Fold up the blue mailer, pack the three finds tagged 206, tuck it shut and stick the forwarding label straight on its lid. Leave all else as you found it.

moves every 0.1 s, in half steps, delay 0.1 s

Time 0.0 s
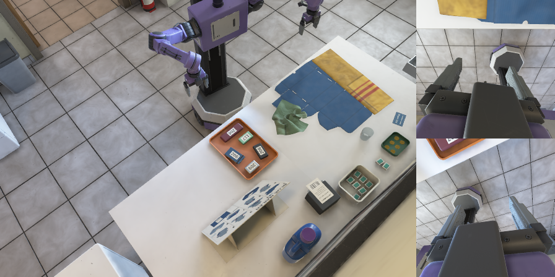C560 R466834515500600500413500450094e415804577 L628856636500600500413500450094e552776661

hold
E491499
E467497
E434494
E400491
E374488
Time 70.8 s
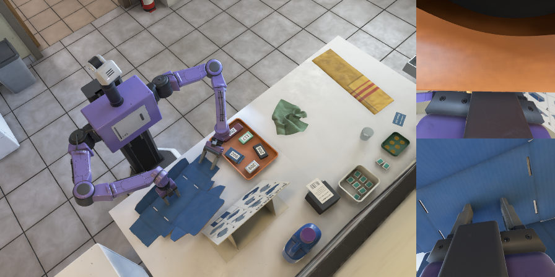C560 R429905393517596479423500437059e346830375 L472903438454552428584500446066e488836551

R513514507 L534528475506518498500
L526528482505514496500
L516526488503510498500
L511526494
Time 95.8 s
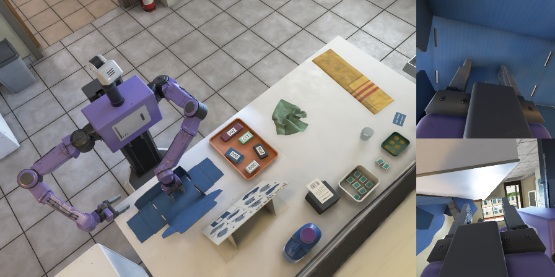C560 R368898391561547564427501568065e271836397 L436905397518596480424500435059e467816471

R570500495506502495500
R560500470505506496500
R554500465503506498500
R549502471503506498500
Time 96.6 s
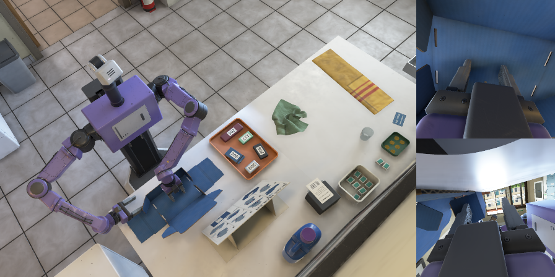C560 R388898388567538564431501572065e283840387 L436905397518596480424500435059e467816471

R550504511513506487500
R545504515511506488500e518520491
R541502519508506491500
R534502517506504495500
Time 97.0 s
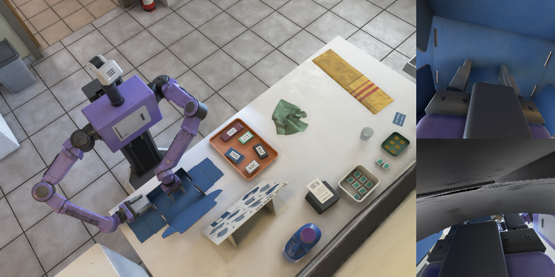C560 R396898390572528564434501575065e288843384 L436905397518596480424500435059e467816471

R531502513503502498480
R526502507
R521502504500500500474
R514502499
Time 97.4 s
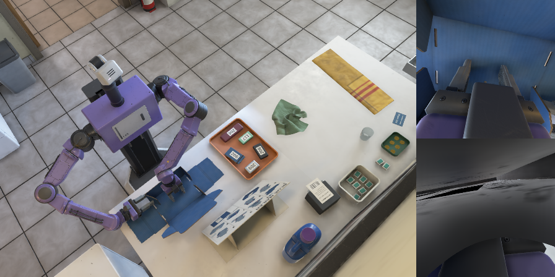C560 R401898393573525563435501576031e291845382 L436905397518596480424500435059e467816471

R510502497500500500490
R506502495501500502490
R505502496501500502493
R505502496501500502493
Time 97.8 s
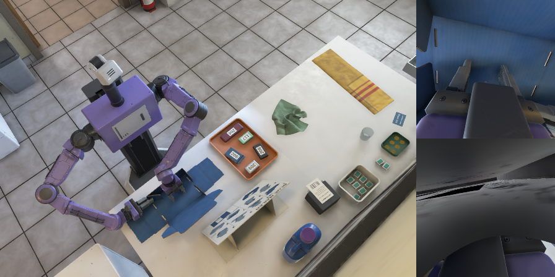C560 R402898393573525563435501576015e292845382 L436905397518596480424500435059e467816471

hold
R503502495500500500495
hold
hold
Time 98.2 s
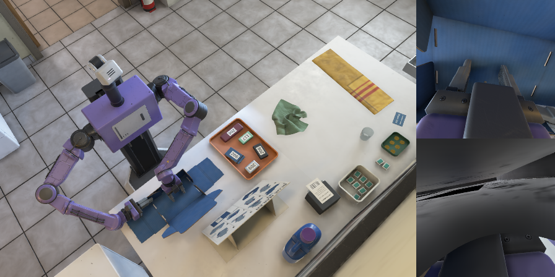C560 R402898393573525563434500575005e292845382 L436905397518596480424500434059e467816471

R503502495500500500526
R497502500
R490502503500500500531
R477502493
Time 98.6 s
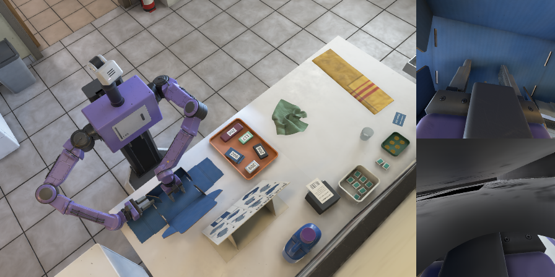C560 R402898393573526563435500576045e292845382 L436905397518596480425500434059e467816471

R467502475498500501510
R449504456490500510500
R438502442478500520490
R444490417454500519500
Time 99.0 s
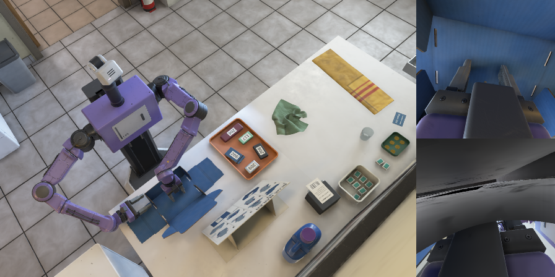C560 R396898390573528563435501576060e288843384 L436905397518596480425500434059e467816471

R460478396435496511491
R474472385421490504500
R480472388418482504492
R483482406424470507500
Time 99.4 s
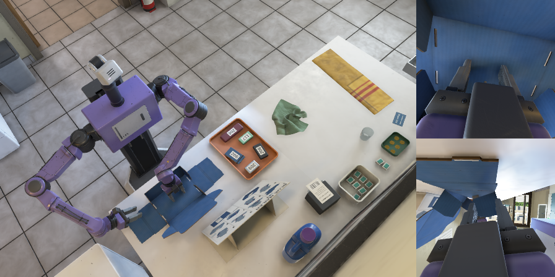C560 R387894372568556547432525569032e282838387 L436905397518596480425500434059e467816471

R484492426430458512494
R487502442437448517500
R486506450439442520493e535496477
R488508453442440523500e538498477
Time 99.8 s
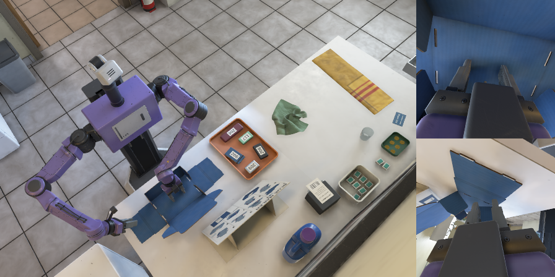C560 R384892360556575535419542540027e285836385 L436905397518596480425500434059e467816471

R489508455443440522494
R488506453443442522500
R488506453443442522495
R488504450442442523500
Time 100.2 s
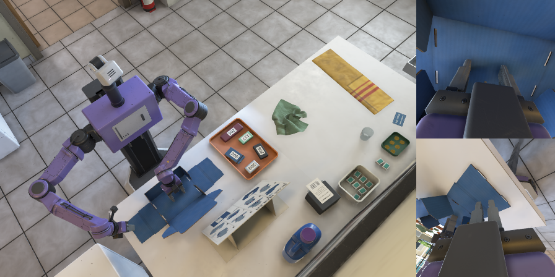C560 R382893352532593520407535487007e291835381 L436905397518596480425500434059e467816471

R491506451442440523493
R493514449443440522500
R494528454446444522500
R498554468461460516500e507518497 Le499508496
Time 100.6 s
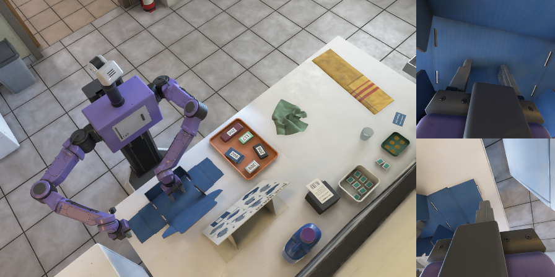C560 R380895343516598494416511446000e294834380 L436905397518596480425500434059e467816471

R503570485479478509500
R503560495
hold
hold
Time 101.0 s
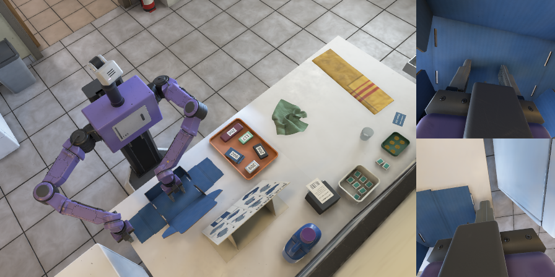C560 R380904341512598483425498434000e296837379 L436905397518596480425500434059e467816471

hold
R508508504500500500500
R516514510 L501526502
R520516512
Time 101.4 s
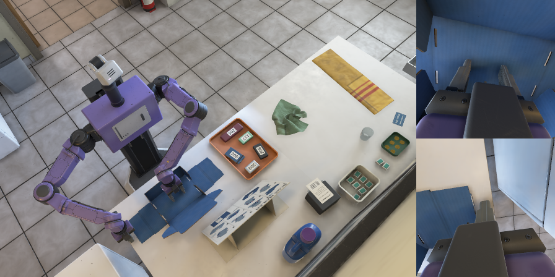C560 R380905341513598483424498435000e296837379 L436905397518596480425500434059e467816471

R517512512
R516508508
R515506509
R516506508
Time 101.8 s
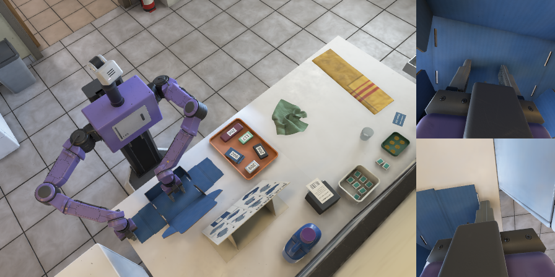C560 R383906343512598483424498434000e298837378 L436905397518596480425500434059e467816471

R515506506
R511504504
R511500504
R512496503 L501526502
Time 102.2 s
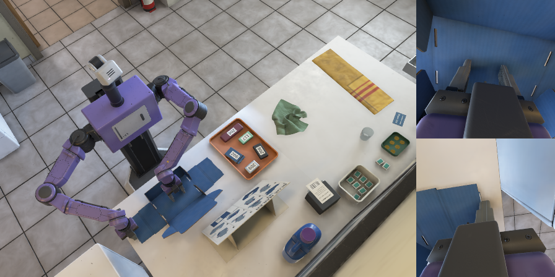C560 R383906344512598482424497435000e299837378 L436905397518596480425500434059e467816471

R512490503
R512484503505500496500
R514480504505500493500
R515474506507500492500
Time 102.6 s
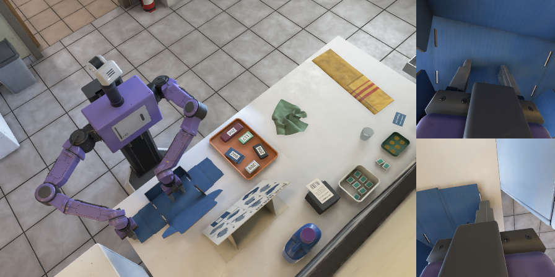C560 R383905344512598482424497435000e299837378 L436905397518596480425500434059e468816471

R517468509508500491500
R524460514510500490500
R529456520510500490500
R537456527510500490500e505496496
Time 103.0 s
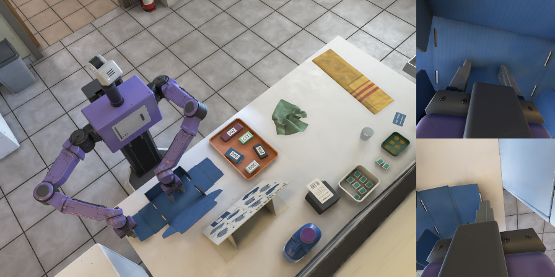C560 R385899345515598485424502435000e297835378 L436905397518596480425500434059e468816471

R543458532508500491500
R549470535510500490500
R547480534511500488500
R538492526513500487500
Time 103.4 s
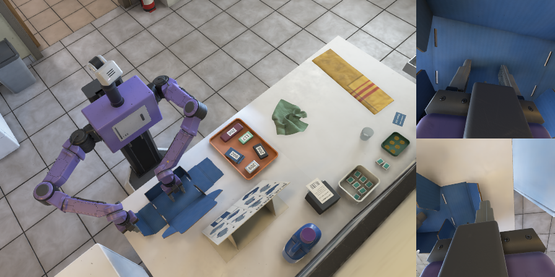C560 R391890351521597490425509434000e299834378 L436905397518596480425500434059e468816472

R524496514512500486500
R507486499509504473500
R490476488508506458500 L502518503504504502500
R461490464512510442500 L505480509510524500500
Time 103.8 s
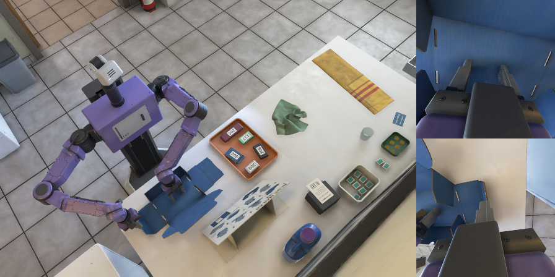C560 R394887353532595495426522436000e298834378 L436905397518596480425500434059e467816471

R438518445515512432500 L510432515516548498500e522476528
R433560441518516429500 L513384520519566495500e528460542
R443584451516518436500 L516364523520574497504e529460546
R463574470510514458500 L523388525519578498500e531476545
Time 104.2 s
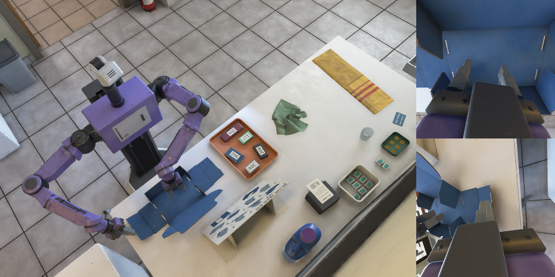C560 R385892345566575500437555444000e280836389 L437893399514598484410506458059e470813475

L532424528518584501505e535498544
R497514493 L542460530520586502500e540518540
L547478534518588503504e540532537
L550486534515586503500
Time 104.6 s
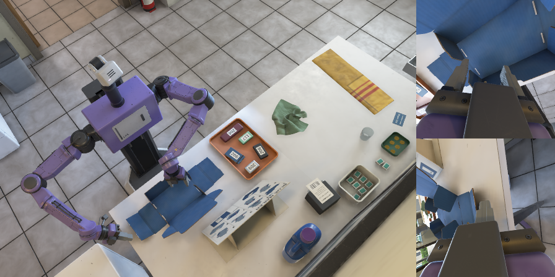C560 R382899342575566499443564449000e277837392 L443880404508599489401508508072e476811483

L549490535515586503505
L547494534515586503500e527530530
L546500532515582503500e522530524
L537520524511562501500e517534515
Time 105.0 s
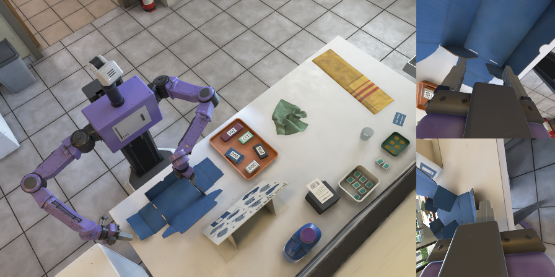C560 R382899342575566499443564449000e277837391 L451878410501600496418503557077e482816489

L524540514508540501500e511532507
L509548505e505532496
L502542503
L500530500
